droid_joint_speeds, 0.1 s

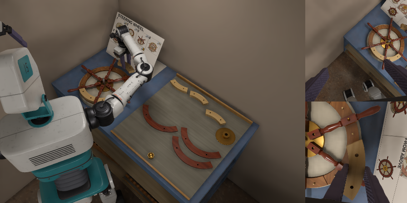R joints 88 61 -79 67 -94 99 -19, 513 -494 127, -1 0 -100, 41 -91 0, 35. L joints 142 19 -85 67 -55 105 -131, 417 52 529, 27 -25 -93, -23 -95 19, 128. Torso joints 362. Base. Camera -639 -185 1311, 55 -24 -80, -39 -92 0

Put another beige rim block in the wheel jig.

[-0.13, -0.36, -0.04, -0.30, -0.05, -0.18, 0.06, 0.80, 0.00, 0.00, 0.00, 0.00, 0.00, 0.00, 0.00, 0.00, 0.000, 0.000, 0.000, 0.00]
